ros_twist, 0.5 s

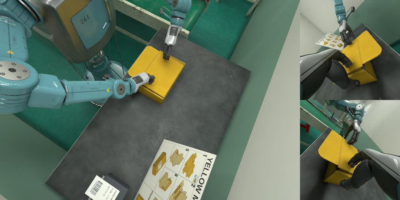R 468 -104 896, 7 16 -98, 37 91 18, 55, tips 15 12 124, 21 82 125, 4 82 125. L 474 123 896, 6 -17 -98, -31 94 -18, 55, tips 15 -12 124, 21 -82 125, 4 -82 125. Base. Camera 635 -367 1581, -14 30 -94, 86 51 4

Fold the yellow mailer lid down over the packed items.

right_twist: {linear: {x: -0.007, y: 0.016, z: 0.048}, angular: {x: 0.05, y: -0.02, z: -0.05}}
right_gripper: {position: 0.071}
right_thumb: {thumb_x: 0.000, thumb_y: -0.020, thumb_z: 0.000}
right_index: {index_x: 0.000, index_y: 0.024, index_z: 0.000}
right_middle: {middle_x: 0.000, middle_y: 0.021, middle_z: 0.000}
left_twist: {linear: {x: 0.000, y: 0.000, z: 0.000}, angular: {x: 0.00, y: 0.00, z: 0.00}}
left_gripper: {position: 0.071}
left_thumb: {thumb_x: 0.000, thumb_y: 0.019, thumb_z: 0.000}
left_index: {index_x: 0.000, index_y: -0.022, index_z: 0.000}
left_middle: {middle_x: 0.000, middle_y: -0.019, middle_z: 0.000}
cmd_vel: {linear: {x: 0.000, y: 0.000}, angular: {z: 0.000}}
